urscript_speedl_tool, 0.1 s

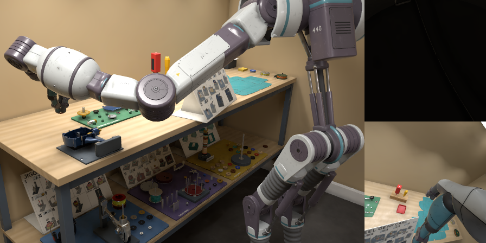R 165 18 1770, 0 100 0, -44 0 90, 119, tips 21 -14 152, 30 130 154, 6 130 155. L -436 429 1181, -1 100 5, -30 4 -95, 0, tips 21 -53 152, 33 -66 154, 8 -64 153. Base. Camera 584, 1 37 93, 100 -3 0

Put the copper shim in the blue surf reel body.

speedl(in_tool([0.000, 0.000, 0.000, 0.00, 0.00, 0.00]), a=5) # right
rq_move(0) # right
set_thumb([0.000, 0.000, 0.000]) # right
set_index([0.000, 0.000, 0.000]) # right
set_middle([0.000, 0.000, 0.000]) # right
speedl(in_tool([0.135, 0.002, 0.175, 0.04, -0.03, 0.06]), a=5) # left
rq_move(255) # left
set_thumb([0.000, 0.000, 0.000]) # left
set_index([0.000, 0.000, 0.000]) # left
set_middle([0.000, 0.000, 0.000]) # left
set_base([0.000, 0.000, 0.00])
